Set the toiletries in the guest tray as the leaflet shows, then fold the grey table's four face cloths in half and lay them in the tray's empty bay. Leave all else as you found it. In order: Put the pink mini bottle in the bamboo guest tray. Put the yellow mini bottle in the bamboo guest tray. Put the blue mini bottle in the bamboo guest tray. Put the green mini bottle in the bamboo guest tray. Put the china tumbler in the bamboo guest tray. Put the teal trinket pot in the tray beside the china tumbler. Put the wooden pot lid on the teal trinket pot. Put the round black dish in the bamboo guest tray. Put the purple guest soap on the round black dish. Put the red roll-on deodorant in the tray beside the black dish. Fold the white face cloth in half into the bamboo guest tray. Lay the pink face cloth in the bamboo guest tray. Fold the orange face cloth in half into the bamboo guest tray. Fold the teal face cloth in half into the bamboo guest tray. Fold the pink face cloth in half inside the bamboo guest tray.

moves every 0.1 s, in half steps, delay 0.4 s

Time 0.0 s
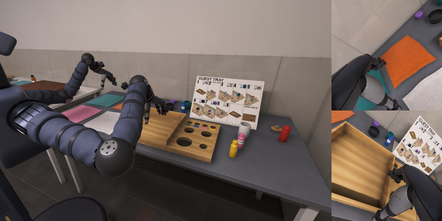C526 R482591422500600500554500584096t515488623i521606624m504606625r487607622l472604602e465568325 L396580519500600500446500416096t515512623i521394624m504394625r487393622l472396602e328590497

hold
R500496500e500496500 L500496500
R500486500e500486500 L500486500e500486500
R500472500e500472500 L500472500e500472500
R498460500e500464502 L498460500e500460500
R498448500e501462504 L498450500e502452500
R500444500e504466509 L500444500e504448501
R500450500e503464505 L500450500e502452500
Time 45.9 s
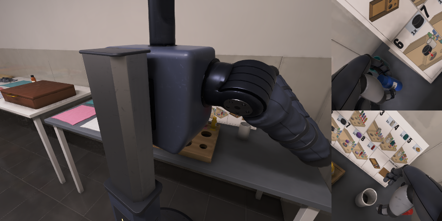C526 R605586432500600500533500594055t515512624i524582626m507581626r490541566l478539560e608580342 L529619516500600500433500426027t515476625i524435626m506434625r490460566l479461560e440583466

Lt501481495i498509497m500506497r500500497
Lt501481495i499509497m500507497r500500497
Lt501481495i498511497m500509497r500500497l501500497
Lr500500497
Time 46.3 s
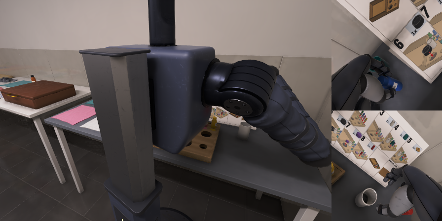C526 R605586432500600500533500594055t515512624i524582626m507581626r490541566l478539560e608580342 L529618516500600500433500426025t515476625i524437626m506436626r490460566l478461560e440583466

Lr500500497
Lt502481495r500500497l500500498
hold
L500494500r500499497l500500498
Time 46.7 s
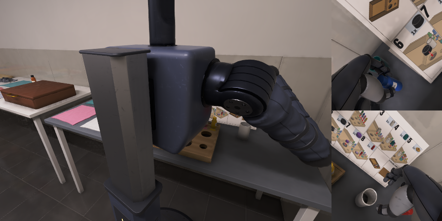C526 R605586432500600500533500594055t515512624i524582626m507581626r490541566l478539560e608580342 L529619516500600500433500426022t515474624i524437626m506436625r490460562l479461556e440583466

L498484498
L499470496
L497456493r499499499l500499499
L496442491
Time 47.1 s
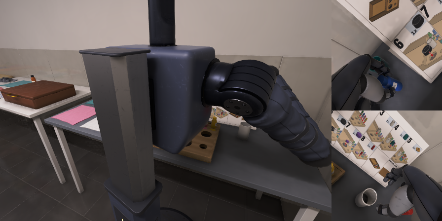C526 R605586433500600500533500594055t515512624i524582626m507581626r490541566l478539560e608580342 L529618516500600500433500426022t515474625i524438626m506436626r491460558l479461553e440583466

L496434489
L500434478r500499499l500499499
L506440465
L514456446
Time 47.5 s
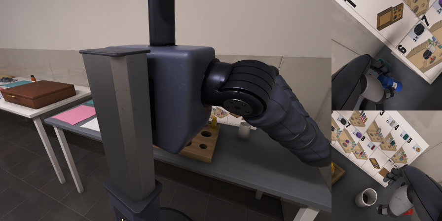C526 R605586432500600500533500594055t515512624i524582626m507581626r490541566l478539560e608580342 L529610515500600500433500426022t515474625i524438626m506436626r490459557l479460552e439580468

L522474427
L528490414
L528496412
L528500412
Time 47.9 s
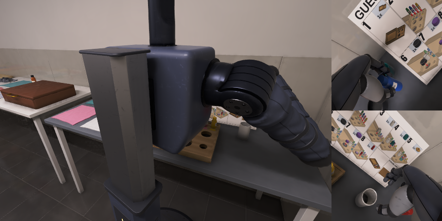C526 R605586433500600500533500594055t515512624i524582626m507581626r490541566l478539560e608580342 L530597507500600500433500426022t515474625i524438626m506436626r490458556l478459551e440578470

L530500412
L530500412
L528500412e545514488
L527504420500500502500
